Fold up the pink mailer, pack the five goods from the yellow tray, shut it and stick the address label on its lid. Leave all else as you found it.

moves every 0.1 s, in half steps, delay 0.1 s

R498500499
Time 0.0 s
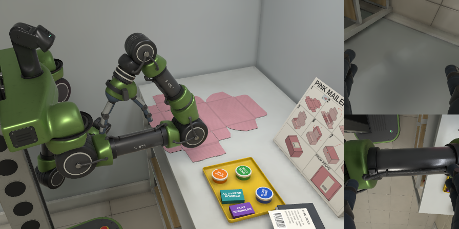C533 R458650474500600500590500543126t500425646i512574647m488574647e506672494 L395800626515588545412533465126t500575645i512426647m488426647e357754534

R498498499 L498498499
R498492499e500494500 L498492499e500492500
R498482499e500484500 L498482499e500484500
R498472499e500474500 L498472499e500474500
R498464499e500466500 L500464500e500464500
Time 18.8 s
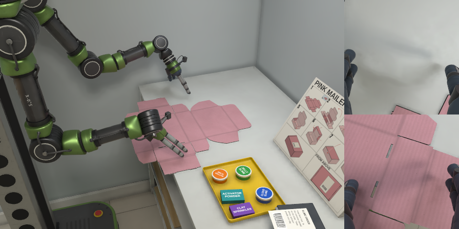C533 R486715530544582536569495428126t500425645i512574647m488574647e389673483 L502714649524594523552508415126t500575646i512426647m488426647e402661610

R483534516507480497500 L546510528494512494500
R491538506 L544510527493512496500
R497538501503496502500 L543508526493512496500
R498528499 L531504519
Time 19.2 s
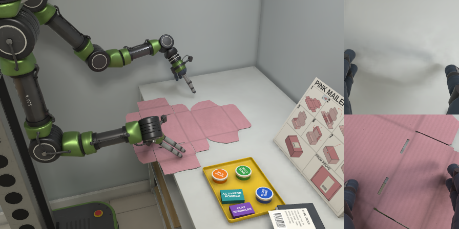C533 R485721532542581541574496432126t500425645i512574647m488575646e389673483 L510715654528594518546504411126t500575646i512426647m488426647e410656616

R498516499502500501500 L517502510498506496500
hold
hold
Rm500498501
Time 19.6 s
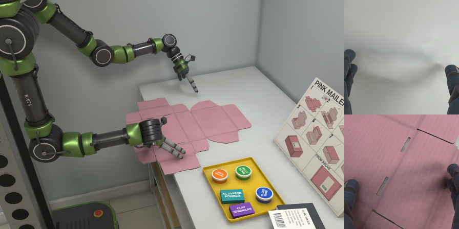C533 R485721532543580541574496432126t500425645i512574647m488575646e389673483 L511716655529594517545502411126t500575646i512426647m488426647e412653618

hold
Rt500499500
hold
Rm500497501 L501498498
hold
hold
L501498498
hold
Rm500497502
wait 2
Rm500496501 Lt500501499i500498499m500498499
Lt500509496i500491496m500491496
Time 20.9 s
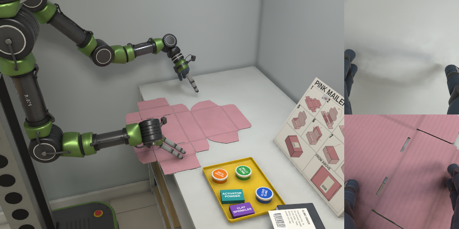C533 R485721532543580541573496432126t500425645i512574647m488575647e389673483 L512716654529594517545502411126t500575646i512426647m488426647e413653618

Lt500519488i500481489m500481489
Lt500524484i500476485m500476485
Rm500496502 Lt500519485i500480486m500480486
hold
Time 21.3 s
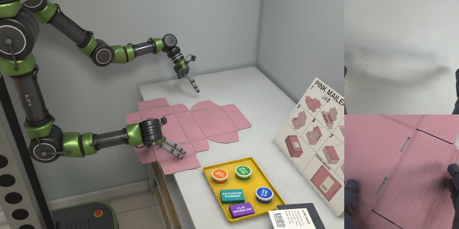C533 R485721532543580541573496432126t500425645i512574647m488575646e389673483 L512716654529594517545502411126t500596633i512405635m488405635e413653618

hold
hold
Rt500500501
R497512498501500498500m500495502 L499502497
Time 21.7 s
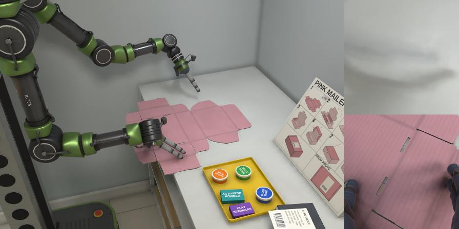C533 R485721532543580541573496432126t500424646i512574647m488574647e389673483 L512716654529594517545502411126t500601628i512398629m488398629e413653618

R494512499504502490500t500501500 L500510496
R494512499503502483500 L500518493
R491512499503502476500 L501522491
R491512499502500473500 L501524491
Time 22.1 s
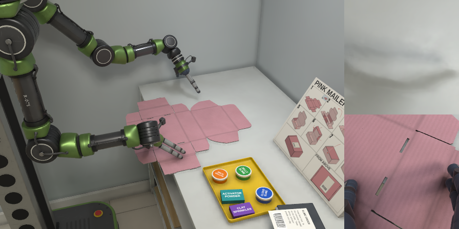C533 R484721532550575543573491432126t500424645i512574647m488574647e385673482 L512718654529594517545502411126t500601628i512398629m488398629e413653618

R491512499501500472500 L502524492
R491514499501502472500 L502524492
R494514499502502471500t500502501 L502526492
R494514499501502475500t500503501 L509520470498500499500
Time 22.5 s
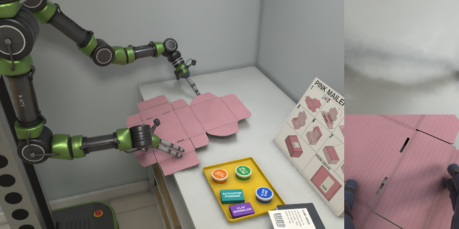C533 R484720531559567545571484431126t500424645i512574647m488574647e379672481 L512722653529594517545502411126t500601628i512398629m488398629e414652618

L519510432497500498500
Rm500496501 L529500403492502498500
L533492396490504496500
Rt500503502 L533486401487506494500
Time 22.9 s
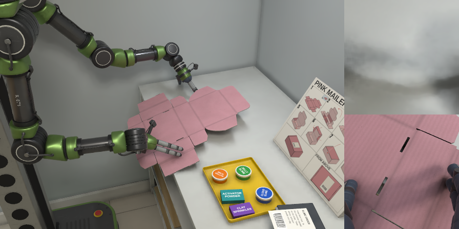C533 R483720531563563546570480431126t500424645i512574647m488574646e376672481 L516723641530594514544499410126t500601628i512398629m488398629e414654614

Rt500504502 L532484407486506492500
R502516501495500504500 L527484422488504493500
R503518502495500516500m500495502 L517490449t500502498
R506520501493500526500 L510494473497502498500t500503498
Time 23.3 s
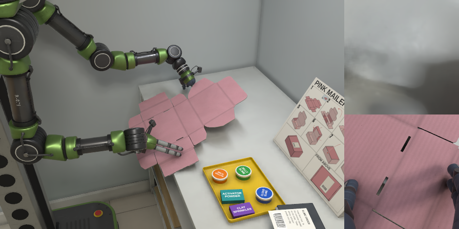C533 R483720532563564544569480431126t500425646i512574647m488576645e376672481 L520720629534594507542492410126t500601628i512398629m488398629e414654610

R507522500492498532500m500493503
R507526500491498537500 Lt500502498
R507528500490498539500m500492504 L501498498500500500500
R506528499493498534500t500502501m500491504
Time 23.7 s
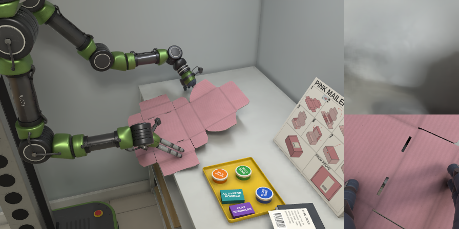C533 R484721532551575542572490431126t500426646i512574647m488576646e384673482 L520721627534594507541491409126t500604626i512398629m488398629e415654610

hold
R501528498498498515500m500490504 Lt500500499
R499528497
Rt500502501
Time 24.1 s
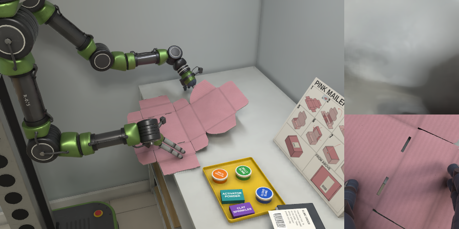C533 R485721532545580540572494431126t500425646i512574647m488576646e388673482 L520721628534594507541491409126t500599629i512398629m488398629e415654610

Rm500490504 Lt500505496
Lt500506495
Rm500489504 L490486494493502503500t500506495
L470466484481506507500
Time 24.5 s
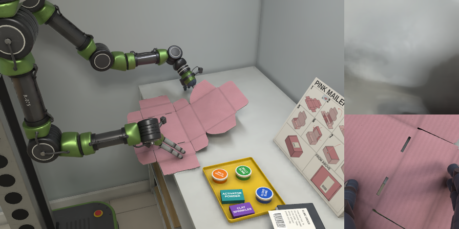C533 R485721532545580540572494431126t500425646i512574647m488575646e388673482 L520720627534594506541491409126t500603627i512398629m488398629e415655610

L448446477475508513500
Rm500489503 L431434474480506518500
L422428473487504520500
L417430475495500523500
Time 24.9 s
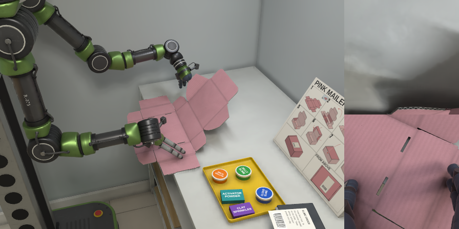C533 R485721532545580540572494431126t500424645i512574647m488575646e388673482 L511712624527596495539484409126t500605625i512398629m488398629e409658609

Rm500488504 L412434474502498523500t500500499
L406444473509498524500t500499500
Rt500503501 L401456470515498526500
L397470469520498529500
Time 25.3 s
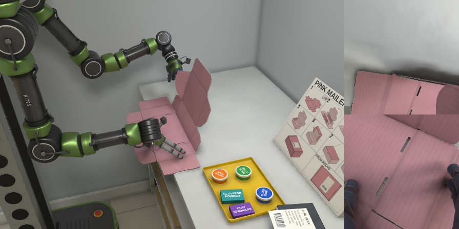C533 R485721532544580540573495431126t500424645i512574647m488575646e388673482 L497702621516599498542492409126t500600629i512398629m488398629e402663606

Rm500487505 L397492469524500529500t500505496
L401520470526504530500t500506495
L412546474525508525500t500506495
Rt500504502 L431564479520510517500
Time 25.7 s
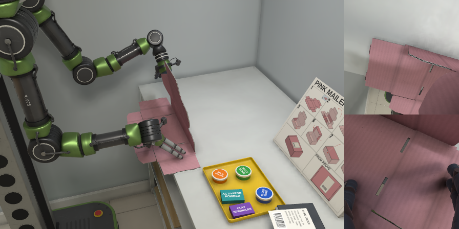C533 R485721532544580541572495431126t500424645i512574647m488575646e389673483 L481703616502599511541509409126t500604626i512398629m488398629e394667600

L447566484515510509500
Rt500505502 L461560488
Rm500487505 L470546491506504501500t500499501
hold
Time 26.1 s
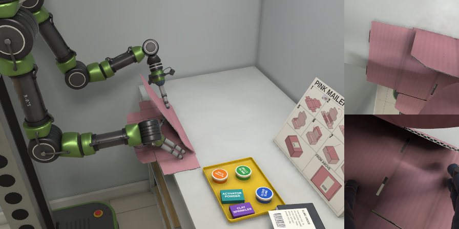C533 R485721532544580541573495431126t500424645i512574647m488575646e389673483 L474711615499599515538515409126t500607623i512398629m488398629e387669597

L488522497t500497503
Rt500505502 Lt500496504
Rm500486504 Lt500495505
Lt500494505
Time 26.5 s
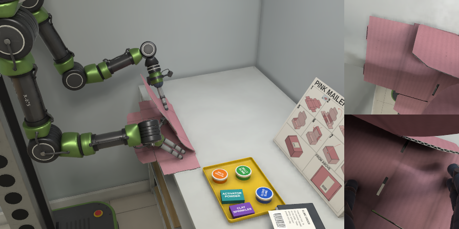C533 R485721532544580541573495431126t500424645i512574647m488575647e388673483 L473712614500599514539513409126t500608622i512398629m488398629e386670597

Lt500493506
Rm500485504 Lt500492506
Lt500493505
hold
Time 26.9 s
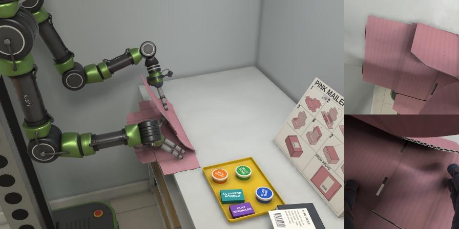C533 R485721532544580541573495431126t500424645i512574647m488574646e388673482 L473712614501599513539512409126t500603627i512398629m488398629e386670597

Rt500506503 Lt500495504
R496526500t500507503
Rm500485505
hold
Rt500508503 L503512507506506509500
L518506513500508512500t500494504
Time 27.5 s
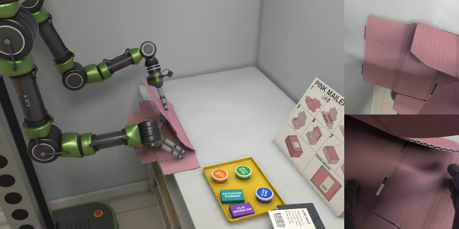C533 R485721532544579542573495431126t500424645i512574647m488575646e388673482 L473712614500599513539512409126t500604626i512398629m488398629e386670597

L532502520493510515500
L545496526491512515500
Rm500484506 L550496526488512516500
L554496526487510513500t500501500
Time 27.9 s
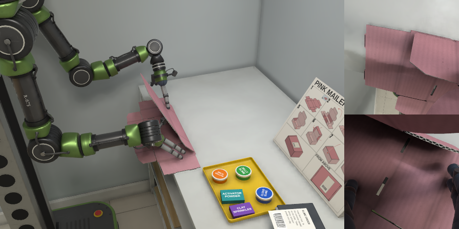C533 R485721532544580542573496432126t500425645i512574647m488575646e388673483 L479712617494600507534509406126t500597631i512398629m488398629e396666601

L554500526484508511500t500503498
L555504525485506509500t500503498
Rt500508503m500483505 L554510524486504508500t500502498
L554516524490502505500t500502499
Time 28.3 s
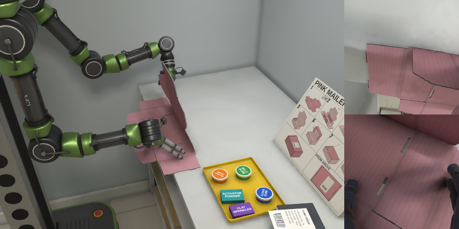C533 R485721532544580541573496432126t500425645i512574647m488575647e389673483 L487713620488599499530503405126t500601628i512398629m488398629e408659607

L542514519t500502499
Rm500482505 L528510512t500502499
hold
L506502501500500500500
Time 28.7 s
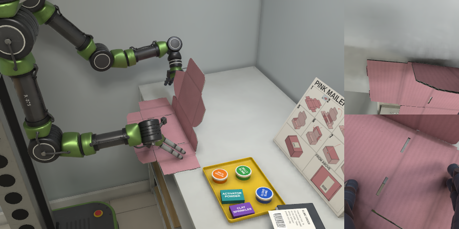C533 R485721532544580541573495432126t500424645i512574647m488575646e389673483 L492714623487599496530500404126t500604627i512398629m488398629e415654610

hold
Lt500499500
hold
Rm500481505
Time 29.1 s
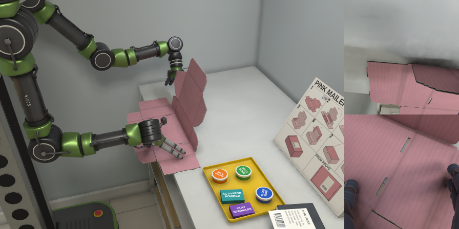C533 R485721532544580541573495432126t500424645i512574647m488575646e389673483 L492715623486599496530500404126t500603627i512398629m488398629e415654610

Rt500509503
hold
Rm500481506
L501502498
Rm500480506
Rt500509504
hold
Rt500510504
hold
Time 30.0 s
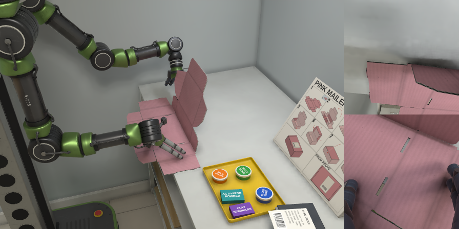C533 R485721532543580541573496432126t500424645i512574647m488575646e389673483 L493715623487599496530500404126t500601628i512398629m488398629e415654610

R496524500m500479506 L500498507501500498500t500495503i500505503m500505503
R496508500 L492496544501498491500t500487509i500513508m500513508
R494490499497502501500 L481492587501496484500t500487509
R489474495497506501500 L468484617503492476500t500488508i500511507m500511507
R481462493498512499500 L455472623504492470500t500488509i500510507m500510507
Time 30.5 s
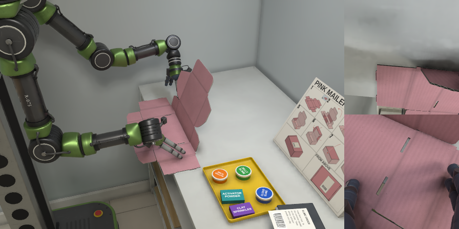C533 R484719531544581539572495431117t500433648i512574647m488560651e388673482 L491714635495600496532498405126t500586638i512412638m488412638e412655614

R471456489498520496500t500498499m500493502 L437446588510494464500t500489507i500513508m500513508
R463458484499526494500t500493497m500511497 L419424537514498459500t500488506i500513508m500513508
R458470481499530494500t500492497m500517495 L410420475517500461500i500513505m500513505
R456480480499532494500m500515495 L410428428517504466500i500511503m500511503
